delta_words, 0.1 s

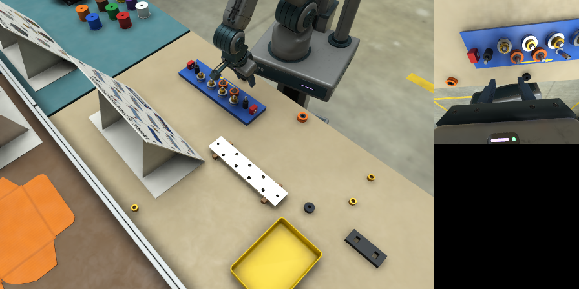R 63 788 782, 25 94 24, -69 0 72, 48. Base. Camera 883, -4 83 55, 100 4 0

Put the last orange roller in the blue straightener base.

R right 54 down 1 near 29 cw 1 tipright 1 B500500500
